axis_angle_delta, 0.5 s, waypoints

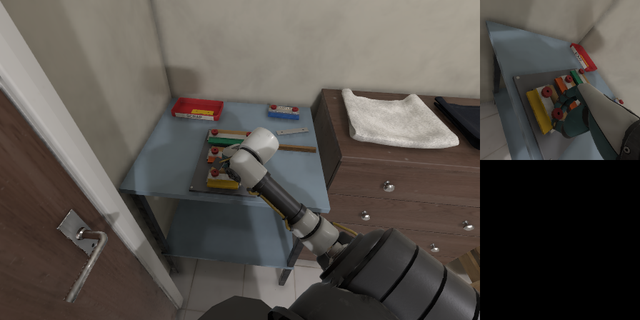R 448 -350 57, 1 1 -100, 99 -17 1, 18, tips 15 31 124, 24 64 125, 6 63 124, -10 41 57, -22 41 52. Base. Head -39 44. Camera 67 -57 611, 53 -45 -71, -63 -77 2

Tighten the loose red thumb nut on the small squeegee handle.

position: 0.1 0.0 0.0; rotation: -0.01 0.02 -1.00 59.3; gripper: 0.3; thumb: 0.3 1.8 -0.6; index: -0.1 -0.9 -0.3; middle: 0.0 -0.7 -0.3; ring: -0.1 0.1 -0.1; little: 0.0 0.1 -0.1
base: 0.0 0.0 0.0
head: 0.1 0.0
